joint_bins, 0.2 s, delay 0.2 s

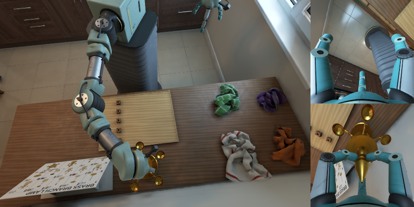R joints 83 76 -71 54 -139 121 173, 404 -704 292, 2 1 -100, 53 -85 0, 22, tips 0 -20 132, 15 9 133, -17 10 132. L joints 110 29 -89 99 -112 121 -60, 471 112 427, 0 0 -100, 0 -100 0, 142, tips 0 82 147, 71 -41 147, -71 -41 147. Torso joints 494. Base. Camera 481 -685 1010, -15 36 -92, 94 34 -2

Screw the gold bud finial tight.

126 127 132 127 125 130 126 13 128 128 128 128 128 128 128 128 128 128 128 128 128 128 128 128 255 128 128 128 128 128 128 128 128 128 128 128 128 128
